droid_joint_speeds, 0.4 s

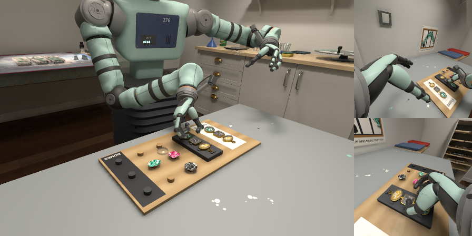R joints 33 0 -29 100 5 -126 160, 542 -97 40, 60 13 -79, 22 -98 0, 21, tips 14 16 91, 13 62 92, 5 37 62. L joints 24 78 -15 123 95 -34 60, 480 200 205, 3 -80 -60, -99 5 -13, 81, tips 13 10 103, 18 -89 104, 3 -89 105. Torso joints 203. Camera 945 -399 316, -78 48 -40, 51 86 4

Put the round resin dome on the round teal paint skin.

[-0.39, 0.50, 0.11, 0.76, 0.34, 0.05, -0.35, 0.71, 0.000, 0.000, 0.000, 0.000, 0.000, 0.000, 0.000, 0.000, 0.000, 0.00, 0.00, 0.00, -0.01, 0.02, 0.00, -0.02, 0.00, 0.000, 0.000, 0.000, 0.000, 0.000, 0.000, 0.000, 0.000, 0.000, 0.000]
